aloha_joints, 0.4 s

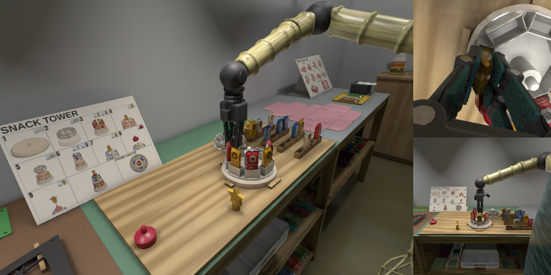R joints 113 44 56 101 -76 -70 -2, 763 -233 895, 0 1 -100, -79 61 1, 15. Torso joints 599. Base. Camera 734 480 1246, 16 -89 -42, -99 -15 -5
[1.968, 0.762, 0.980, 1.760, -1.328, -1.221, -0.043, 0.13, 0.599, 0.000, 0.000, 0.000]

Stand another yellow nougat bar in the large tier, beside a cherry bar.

[1.968, 0.762, 0.980, 1.761, -1.328, -1.221, -0.042, 0.27, 0.599, 0.000, 0.000, 0.000]
